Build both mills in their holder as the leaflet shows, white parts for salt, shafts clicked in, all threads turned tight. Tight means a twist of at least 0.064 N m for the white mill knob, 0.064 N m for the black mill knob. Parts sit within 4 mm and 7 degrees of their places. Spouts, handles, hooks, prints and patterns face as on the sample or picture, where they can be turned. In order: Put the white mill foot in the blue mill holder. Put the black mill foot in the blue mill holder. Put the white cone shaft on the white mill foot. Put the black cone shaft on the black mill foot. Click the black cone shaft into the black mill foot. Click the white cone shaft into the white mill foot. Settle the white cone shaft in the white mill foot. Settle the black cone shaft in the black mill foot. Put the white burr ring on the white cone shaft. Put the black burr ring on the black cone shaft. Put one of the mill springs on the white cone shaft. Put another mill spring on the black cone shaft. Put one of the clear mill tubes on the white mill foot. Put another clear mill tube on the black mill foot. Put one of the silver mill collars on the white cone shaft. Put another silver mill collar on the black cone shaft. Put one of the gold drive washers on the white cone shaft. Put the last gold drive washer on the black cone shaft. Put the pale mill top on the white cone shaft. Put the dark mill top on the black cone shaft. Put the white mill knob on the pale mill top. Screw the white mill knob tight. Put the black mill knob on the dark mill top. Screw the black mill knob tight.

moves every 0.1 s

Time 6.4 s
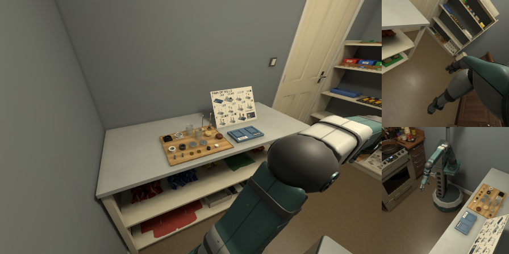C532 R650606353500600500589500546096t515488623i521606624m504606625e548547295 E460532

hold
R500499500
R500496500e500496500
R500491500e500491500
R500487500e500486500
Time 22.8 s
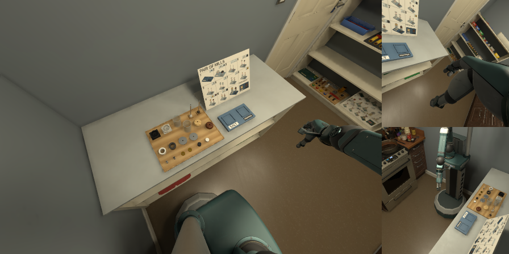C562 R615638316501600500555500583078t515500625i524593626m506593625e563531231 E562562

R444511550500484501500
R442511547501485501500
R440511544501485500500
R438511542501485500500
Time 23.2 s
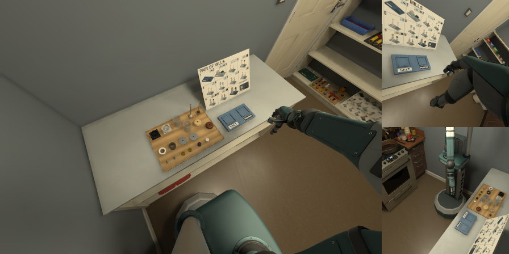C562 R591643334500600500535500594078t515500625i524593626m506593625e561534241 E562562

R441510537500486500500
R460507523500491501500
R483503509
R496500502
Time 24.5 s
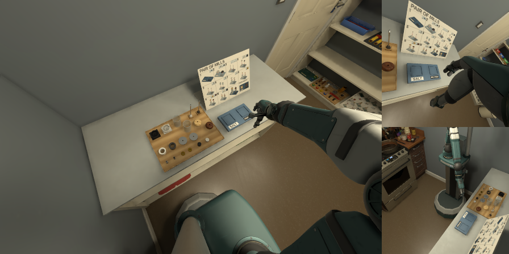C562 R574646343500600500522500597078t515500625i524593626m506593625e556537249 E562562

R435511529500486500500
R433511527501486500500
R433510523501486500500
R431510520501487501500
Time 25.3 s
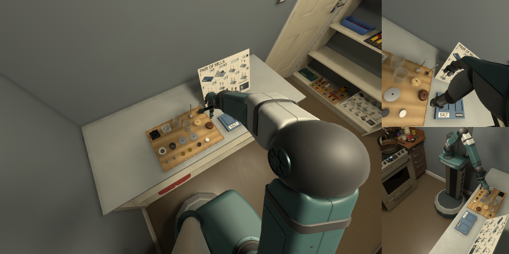C562 R519655359500600500483501599078t515500625i524593626m506593625e539547264 E562562

R427510507501488501500
R426510504500488500500
R427511502500488500500
R429510500501489501500
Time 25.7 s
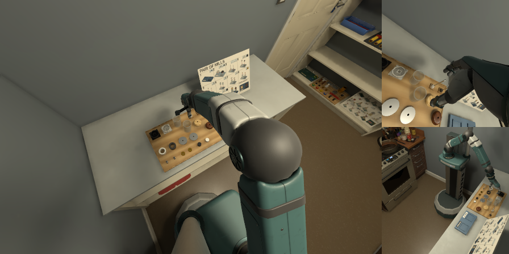C562 R489660361500600499466501594078t515500625i524593626m506593625e527554269 E562562

R434510499501490501500
R442508499501491500500
R456507500500493500500
R470505501500496501500
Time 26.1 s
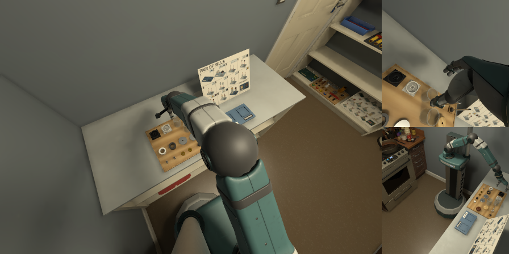C562 R466663361501600500454501589078t515500625i524593626m506593625e516562271 E562562

R482502501
R491500501
hold
R499500500
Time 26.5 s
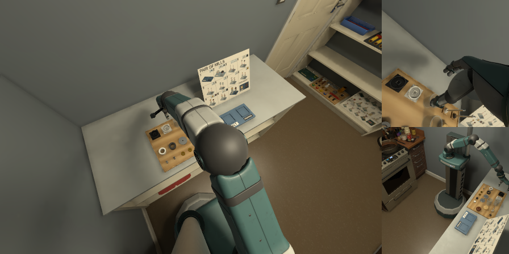C562 R461664362500600500453500588078t515500625i524593626m506593625e514565272 E562562

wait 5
R501499499
hold
hold
hold
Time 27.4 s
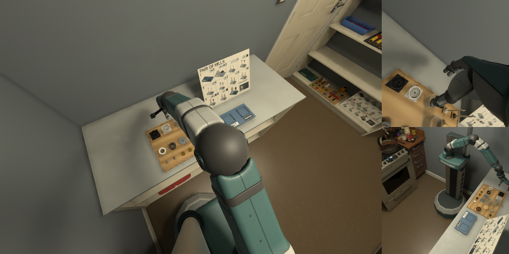C562 R461664362500600500453500588078t515500625i524593626m506593625e514564272 E562562

R499507499500499499500
R498516499
R496529499500499500500
R494539498500499500500
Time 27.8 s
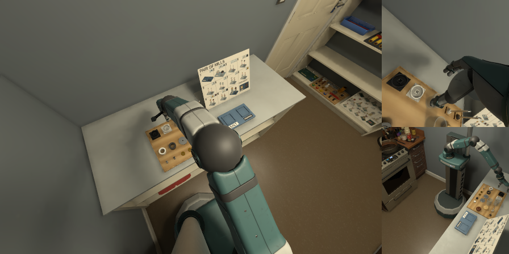C562 R460673361500600500452500588078t515500625i524593626m506593625e512568274 E562562

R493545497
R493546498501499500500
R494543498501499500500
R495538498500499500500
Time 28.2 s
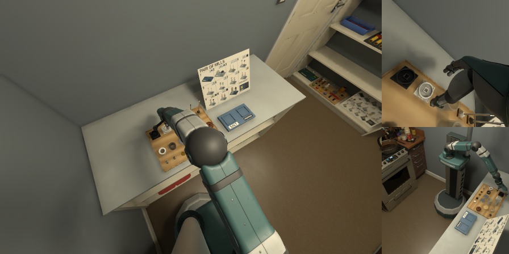C562 R457691360500600500450500587078t515500625i524593626m506593625e509580278 E562562

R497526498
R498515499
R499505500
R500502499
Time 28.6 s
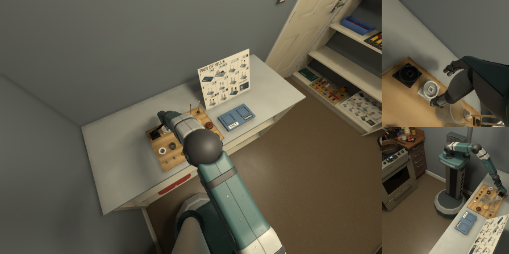C562 R456697360500600500450500587078t515500625i524593626m506593625e507586280 E562562

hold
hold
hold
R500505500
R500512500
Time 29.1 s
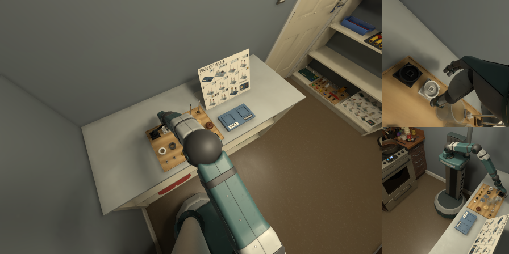C562 R456699360500600500450500587078t515500625i524593626m506593625e507586280 E562562

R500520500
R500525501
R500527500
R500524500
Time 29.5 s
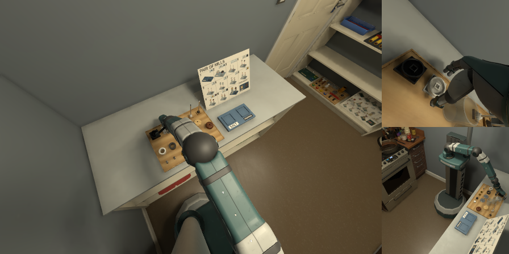C562 R456709360500600500450501587078t515500625i524593626m506593625e506594282 E562562

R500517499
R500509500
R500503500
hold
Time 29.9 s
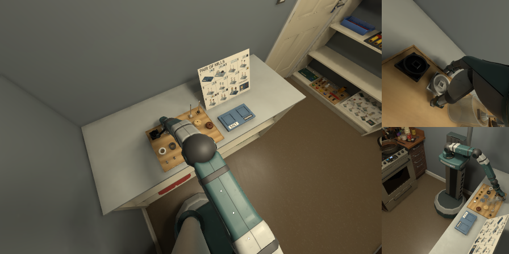C562 R456713360500600500450500587078t515500625i524593626m506593625e506598283 E562562

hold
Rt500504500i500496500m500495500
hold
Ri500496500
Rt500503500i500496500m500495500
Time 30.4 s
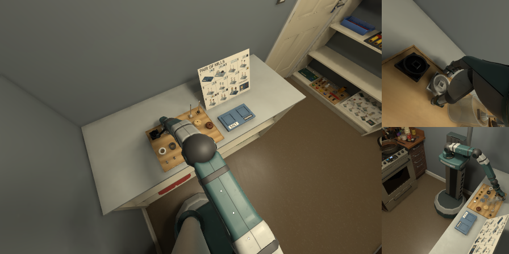C562 R456713360500600500450500587071t515504625i524589625m506589625e506598283 E562562

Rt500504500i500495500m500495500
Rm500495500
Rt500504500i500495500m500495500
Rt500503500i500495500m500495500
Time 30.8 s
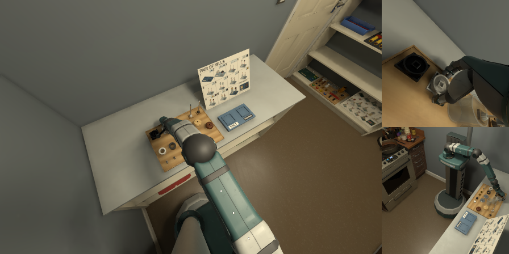C562 R456713360500600500450500587061t515508625i524584625m506583625e506598283 E562562

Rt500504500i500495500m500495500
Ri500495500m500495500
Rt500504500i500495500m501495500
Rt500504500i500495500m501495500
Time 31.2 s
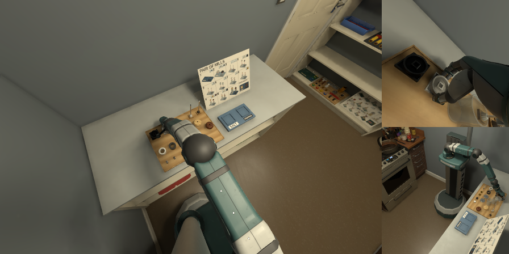C562 R456713360500600500450500587052t515510625i524578626m506578626e506598283 E562562

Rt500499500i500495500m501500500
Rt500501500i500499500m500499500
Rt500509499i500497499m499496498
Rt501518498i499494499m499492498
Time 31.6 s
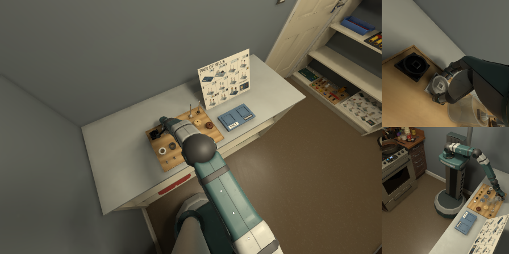C562 R456713360500600500450500587051t515511624i524576625m506576625e506598283 E562562

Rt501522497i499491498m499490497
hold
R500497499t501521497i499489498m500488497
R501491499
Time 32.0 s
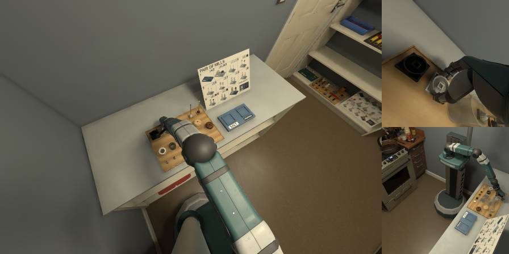C562 R456712360500600500450500587048t515512624i524575625m506576625e506598282 E562562

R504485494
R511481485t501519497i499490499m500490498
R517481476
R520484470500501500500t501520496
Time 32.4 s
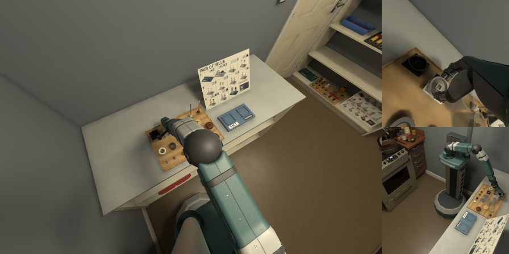C562 R461704353500600500450500587040t515516624i523571625m506571625e507587280 E562562

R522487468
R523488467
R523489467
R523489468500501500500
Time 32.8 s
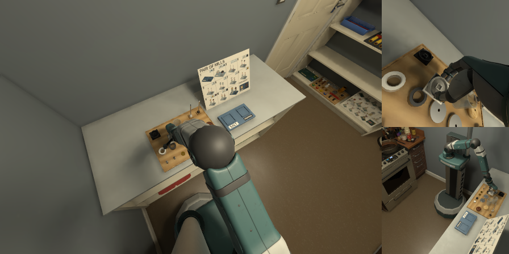C562 R471699339500600501451499587040t515516624i523571625m506571625e511573276 E562562

R520490472
R515492477499501500500
R510494484t502518497i500492498m500493498
R506496491t502515498i500494499m500495499
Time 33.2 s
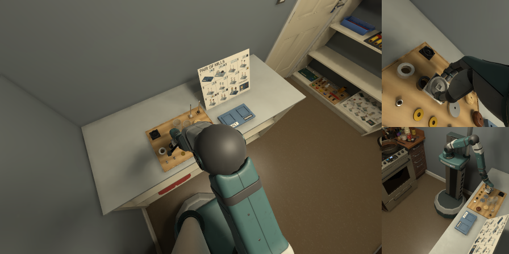C562 R477696331500600500452499588040t515516624i524571625m506571625e513565272 E562562

R503499496
hold
Rm500494499
hold
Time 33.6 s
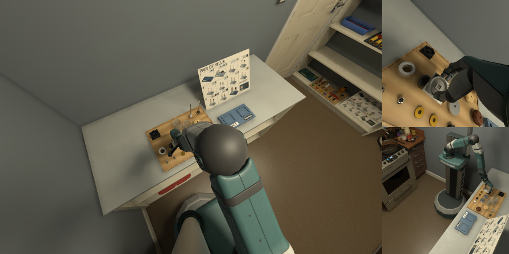C562 R478696330500600500452500588040t515516625i524572625m506571625e514565272 E562562

hold
R496501505499500499500
R492503511498500499500
R488506517498500499500
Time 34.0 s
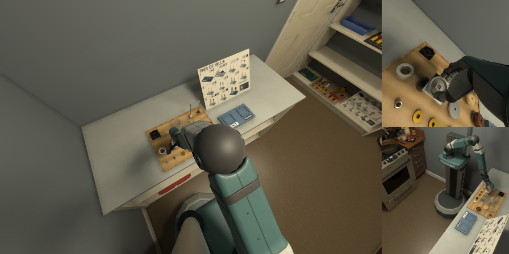C562 R475697333501600498452502588040t515516625i524571625m506571625e513566273 E562562

R485507520497500499500
R484507521497499499500
R484507521497499499500
R484507521497500499500
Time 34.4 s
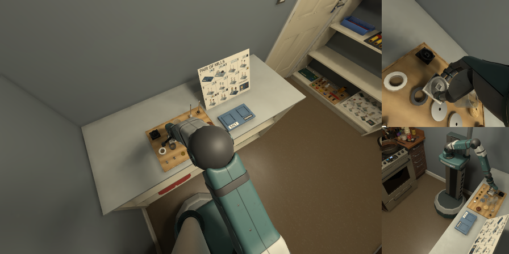C562 R469700342503600493452507587040t515516625i524571625m506571625e510574276 E562562

R484507522497500499500
R484507521498500499500
R485508520498499499500
R487512517498500499500t502515498
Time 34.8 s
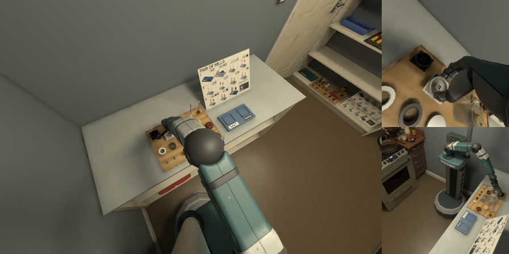C562 R462704350505599489451512587040t515516625i524571625m506571625e508583279 E562562

R491516513
R495517507500500500500
R498514502
R499510500
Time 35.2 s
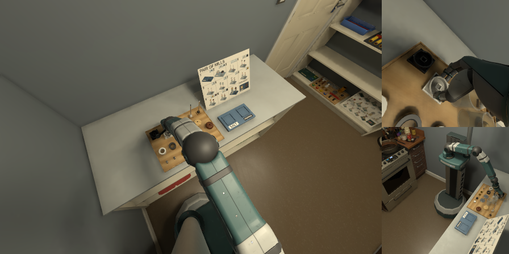C562 R460711353506599488451513586040t516516625i524572625m506571625e506592281 E562562

R500507500
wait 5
R500501499
hold
hold
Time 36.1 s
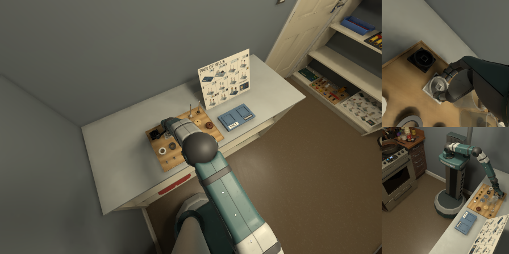C562 R460712353505599489451512586040t516516625i524572625m506571625e506594282 E562562

Rt500507499i499497499m500497499
Rt501500500i500499500m500499500
Rt500498500i500502500m500502500
Rt500496500i500504500m500505500
R500501500500500500500t500490500i500513500m500513500
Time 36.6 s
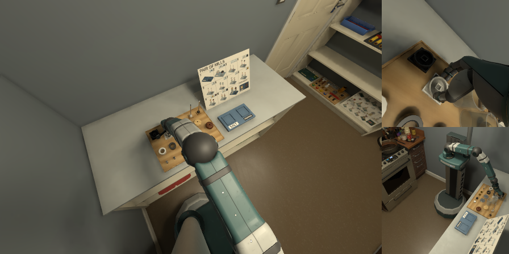C562 R460712353505599489451513586045t516514625i524574625m506574625e506594282 E562562

Rt499479499i500521500m500521500
Rt499479498i500517500
Rt499483498
Rt500499500
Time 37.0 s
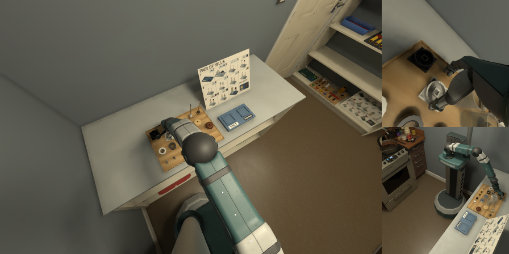C562 R460712353505599488451513586086t515492623i524593626m507593625e506594282 E562562

Rt500506501
Rt500508501
hold
R501500499501500500500
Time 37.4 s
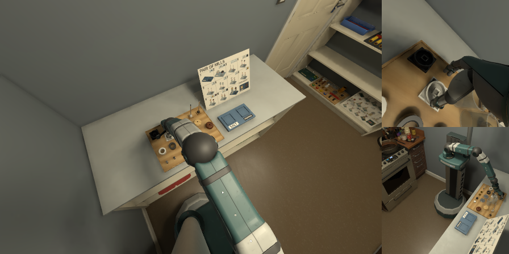C562 R460712353505599489451512586079t515500624i524593625m507594625e506594282 E562562

R501500498503500501500t500501500
R501500496504499502500
R501500494506499503500
R502501494506499503500
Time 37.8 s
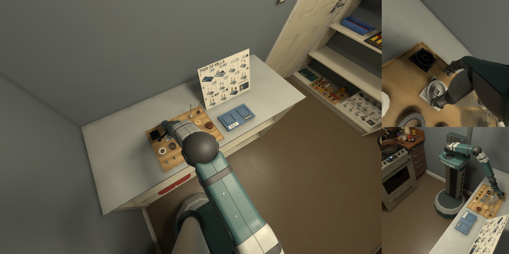C562 R460712352502600496450505587078t515501624i524593625m507594625e506592281 E562562

R502501495505499502500
R501502496504499502500
hold
hold
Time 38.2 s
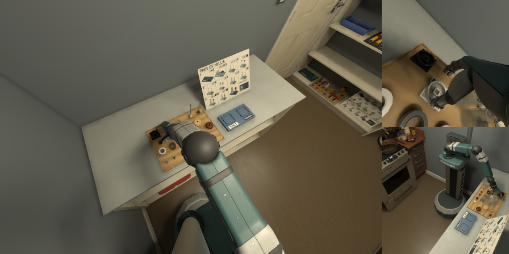C562 R460712351500600500449500586078t514500624i524593625m507594625e506590281 E562562

R501504499500500500500
Rt501500500
hold
Rt502499501
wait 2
R500501499
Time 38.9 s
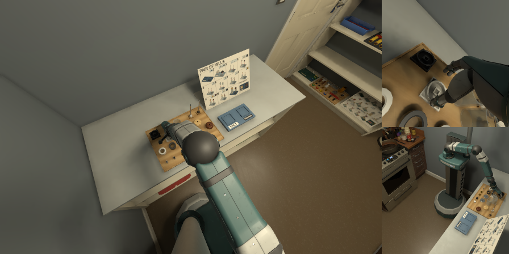C562 R460711351500600499449501586078t515501625i524593625m507594625e506590281 E562562

R500497499t502499500
R500495499
R500493500t501499499
R500495500t499500499
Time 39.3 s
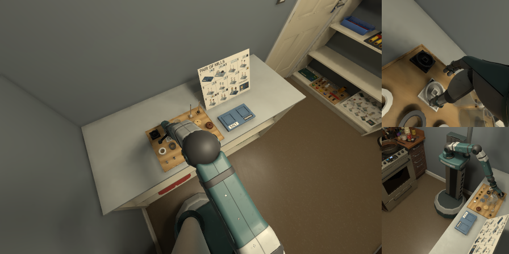C562 R460709351500600500449500586079t517500625i524593625m507594625e506588280 E562562

hold
hold
hold
hold
R502499496
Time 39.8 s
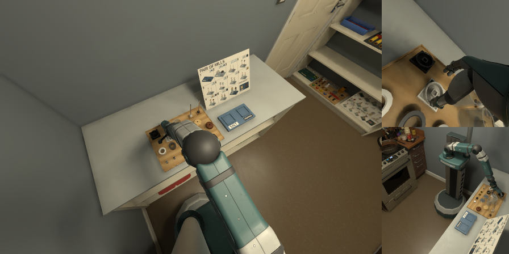C562 R461709351500600500449500586079t516500624i524593625m507594625e506588280 E562562

R504500492
R506501489
R506502489
R505506492
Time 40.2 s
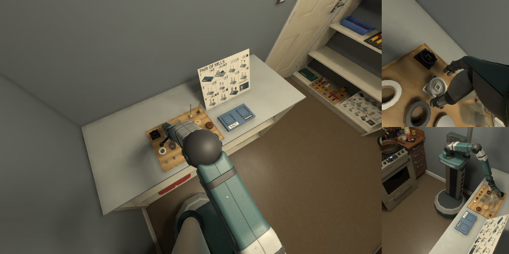C562 R463710347500600500449500586079t516500624i524593625m507594625e507585280 E562562

R502509496
R501510499
R501511499
Rt500502501
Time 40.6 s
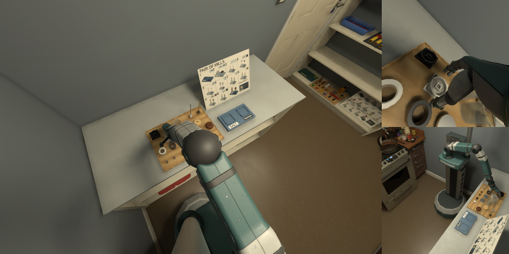C562 R463710347501600499450501586080t515499624i524593625m507594625e506586280 E562562

R502511498
hold
Rt500503501
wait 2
R502507498
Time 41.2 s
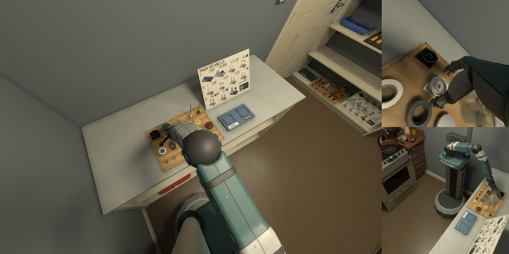C562 R463710347501600498450502586079t515500625i524593625m507594625e506586280 E562562

R502504498t500503500
R501501499
R501498499
hold
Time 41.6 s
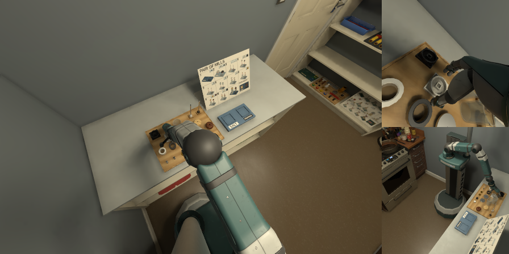C562 R463710346501600499449501586077t515502625i524593625m507594625e507585279 E562562

R500498500t499500500
Rt500499500
hold
Rt500504500i500495500m500495500
hold
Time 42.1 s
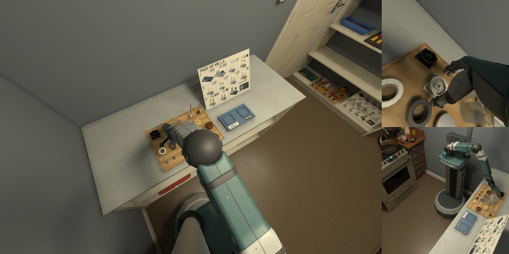C562 R463709346500600500449500586076t515502625i524592625m507593625e507585279 E562562

Rm500495500
Rt500501500i500501500m500499500
Rt500504500i500498500m500498500
Rt500503500i500497500m500497500
Rt500504500i500497500
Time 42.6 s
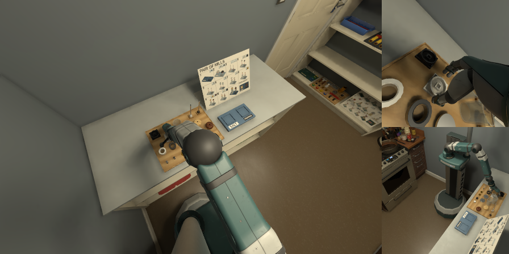C562 R463709346500600500449500586065t515507625i524588625m506587625e507585279 E562562

Rt500501500i500498500
Rt500504500i500498500m500498500
Rt500499500i500499500m500500499
Rt500499500m500501500
R501502500m500501500
R501505500
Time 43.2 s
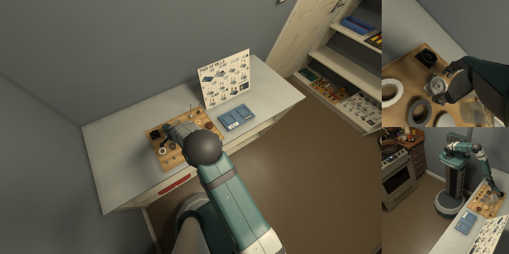C562 R463710346500600500449500586062t515508625i524585625m506586625e507585279 E562562

R500506500
R500506500
R500506499
R500505499
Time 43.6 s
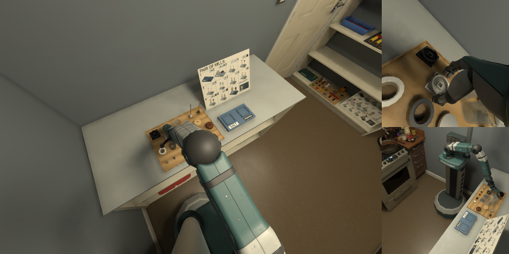C562 R463712346500600500449500586063t515508625i524585625m506586625e506587280 E562562

hold
hold
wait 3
Rt500505500i500495500m500495500
hold
